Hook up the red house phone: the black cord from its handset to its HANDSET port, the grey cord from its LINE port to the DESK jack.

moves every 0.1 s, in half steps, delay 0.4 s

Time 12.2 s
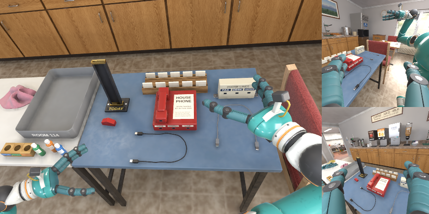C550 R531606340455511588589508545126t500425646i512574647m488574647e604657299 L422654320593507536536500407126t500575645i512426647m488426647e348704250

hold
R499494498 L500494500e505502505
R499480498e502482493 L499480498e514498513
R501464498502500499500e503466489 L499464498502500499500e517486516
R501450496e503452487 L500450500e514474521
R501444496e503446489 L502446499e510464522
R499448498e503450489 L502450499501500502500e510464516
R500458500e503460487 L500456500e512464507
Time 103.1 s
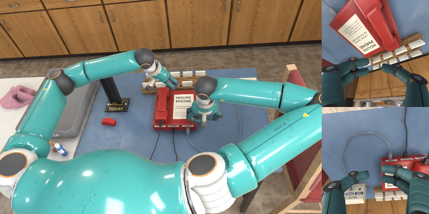C550 R522681376502597522401499513024t500479630i512520631m488520631e584614325 L482670419527590535423498564024t500521630i512480631m488480631e393623386

L493498494
hold
hold
hold
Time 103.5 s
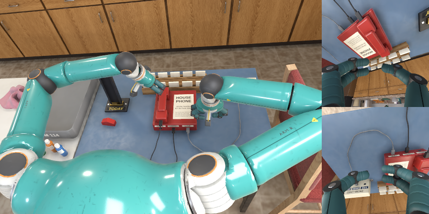C550 R524678376503597525401499515024t500479630i512520631m488520631e585613322 L472666411527589536422498562024t500521630i512480630m488480631e382621385

hold
R500500500
R499500498
hold
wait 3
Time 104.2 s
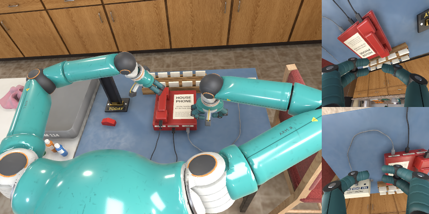C550 R524678376503597524401499515024t500479630i512520631m488520631e585613322 L472666411526590536422498562024t500521630i512480630m488480631e383621385

hold
hold
hold
hold
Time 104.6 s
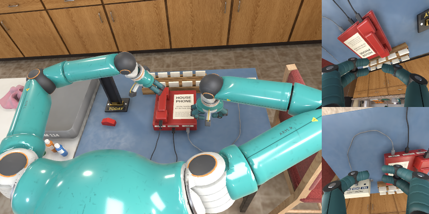C550 R524678376503597525401499515024t500479630i512520631m488520631e585613322 L472666411526590536422498562024t500521630i512480630m488480631e383621385

hold
hold
hold
hold
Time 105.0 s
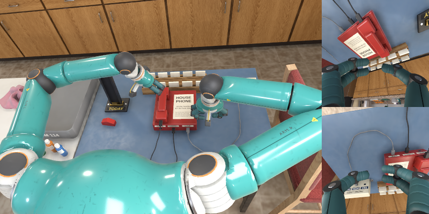C550 R524678376503597524401499515024t500479630i512520631m488520631e585613322 L472666411526590536422498562024t500521630i512480630m488480631e383621385

done
